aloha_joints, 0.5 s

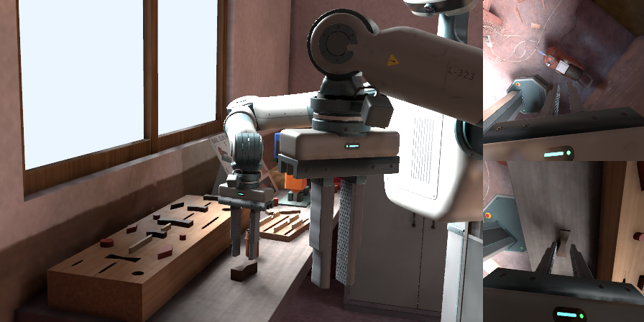R joints 76 63 -95 139 -108 84 -145, 393 -284 61, 0 0 -100, 68 -73 0, 35. L joints 95 70 -77 107 97 -106 -47, 521 460 288, 0 0 -100, 100 10 0, 21. Torso joints 690. Base. Camera 817 1055 528, -29 -94 -17, -96 29 2
[1.665, 1.228, -1.346, 1.869, 1.692, -1.854, -0.814, 0.16, 1.330, 1.092, -1.661, 2.433, -1.883, 1.458, -2.525, 0.27, 0.690, 0.000, 0.000, 0.000]

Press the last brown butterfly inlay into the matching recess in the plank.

[1.665, 1.228, -1.346, 1.869, 1.692, -1.854, -0.814, 0.16, 1.271, 1.077, -1.687, 2.399, -1.954, 1.423, -2.536, 0.27, 0.690, 0.000, 0.000, 0.000]
